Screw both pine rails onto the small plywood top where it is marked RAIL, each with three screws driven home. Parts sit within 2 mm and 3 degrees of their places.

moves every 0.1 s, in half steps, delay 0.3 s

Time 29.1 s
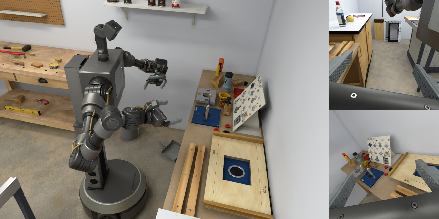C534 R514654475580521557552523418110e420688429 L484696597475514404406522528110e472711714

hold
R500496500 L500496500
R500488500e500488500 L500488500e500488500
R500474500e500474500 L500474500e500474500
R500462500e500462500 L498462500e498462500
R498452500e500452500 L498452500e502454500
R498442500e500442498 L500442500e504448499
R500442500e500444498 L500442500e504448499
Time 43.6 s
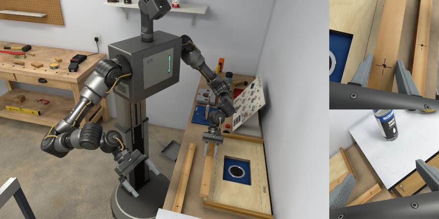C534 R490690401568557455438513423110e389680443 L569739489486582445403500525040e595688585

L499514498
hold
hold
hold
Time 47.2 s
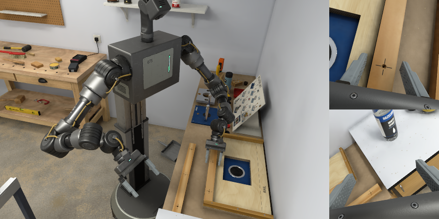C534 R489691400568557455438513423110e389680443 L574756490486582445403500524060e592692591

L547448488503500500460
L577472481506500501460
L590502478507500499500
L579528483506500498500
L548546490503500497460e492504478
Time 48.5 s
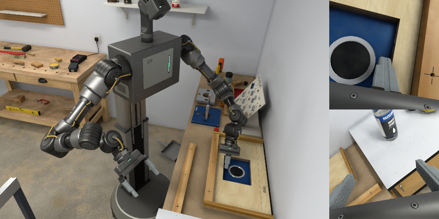C534 R489691400568557455438513423110e389680443 L593760486487585449403499524000e596687582

hold
hold
L496500501
L491498502
L488498504
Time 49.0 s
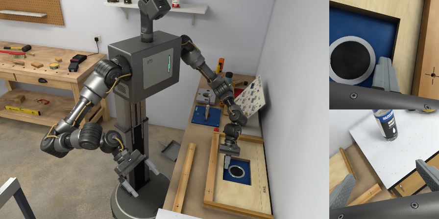C534 R489691400568557455438513423110e389680443 L593760486487585449403500524000e596687582

L488500504
L487500503
L481500505
L477500506
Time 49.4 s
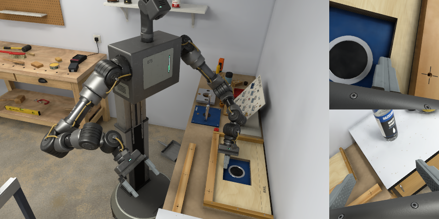C534 R489691400568557455438513423110e389680443 L592759486487585449403500524000e596687582

L472500507
L472502507
L469502507
L468502508
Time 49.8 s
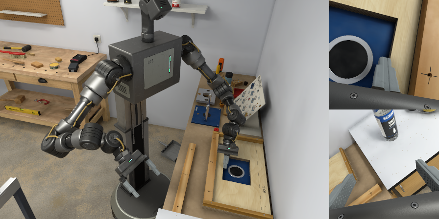C534 R490691400568558455438513423110e389680443 L591759486489585449403501523000e595688583

L468502508
L465502508
L465502508
L465502508
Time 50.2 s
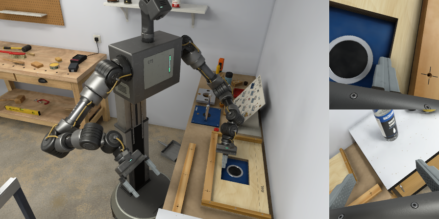C534 R490691400568558455438513423110e389680443 L589759487489585448403501523000e595688584

L463502509
L462502507
L462500507
L463500509
